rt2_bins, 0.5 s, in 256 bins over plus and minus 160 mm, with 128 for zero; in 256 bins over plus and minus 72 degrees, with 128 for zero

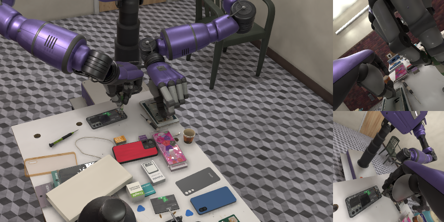R 627 -317 99, -3 13 -99, -61 78 12, 0, tips 28 71 217, 42 92 220, 10 90 219, -18 75 98, -39 73 89. L 764 -168 59, 62 -6 -78, -78 7 -62, 12, tips 29 -54 196, 30 -110 198, 11 -76 130, -17 -70 116, -37 -69 104. Camera 1810 -852 1126, -65 42 -64, 48 87 8

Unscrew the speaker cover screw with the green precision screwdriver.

0 131 129 128 128 129 186 255 128 128 128 128 128 128 128 128 128 128 128 128 128 128 128 128 128 128 128 128 128 237 128 128 128 128 128 128 128 128 128 128 128 128 128 128 128
